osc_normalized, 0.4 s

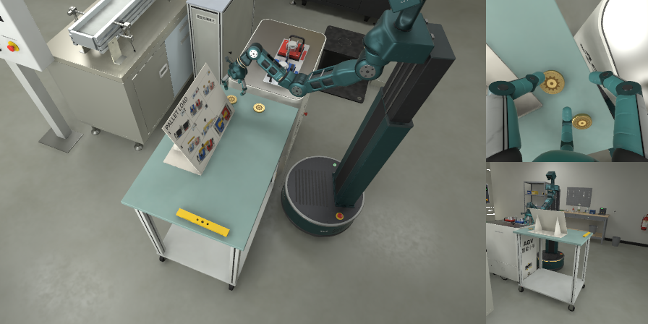R 626 -168 915, 5 -3 -100, -97 -22 -4, 81, tips 0 -49 152, 42 24 153, -42 24 152. Base. Camera 555 1093 2128, 0 -55 -83, -100 -7 5

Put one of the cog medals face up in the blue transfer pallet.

[0.101, 0.152, -0.062, 0.043, 0.075, 0.028, -0.09, 0.000, 0.000, 0.000, 0.000, 0.000, 0.000, 0.000, 0.000, 0.000, 0.000, 0.000, 0.000]
